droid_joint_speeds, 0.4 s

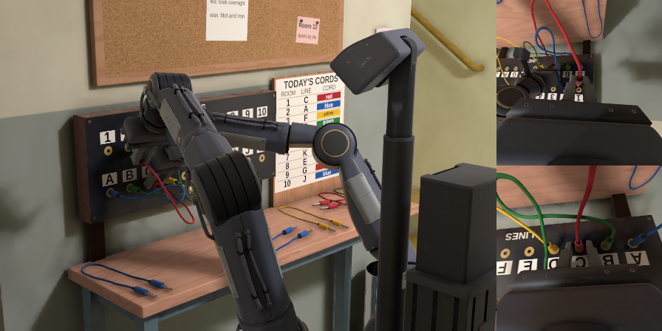R joints -33 42 8 53 -50 65 44, 644 24 184, 69 0 -72, 1 100 0, 26. L joints -32 1 -5 77 -25 66 8, 489 171 295, 68 -17 -71, 24 97 0, 13. Torso joints 255. Base. Camera -699 1010 630, 70 -68 -24, -70 -72 0

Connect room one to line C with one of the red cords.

[-0.09, -0.29, -0.01, 0.43, -0.02, -0.04, 0.17, 0.76, -0.09, 0.32, 0.04, -0.12, -0.33, -0.07, 0.54, 1.00, 0.000, -0.001, 0.000, -0.001]
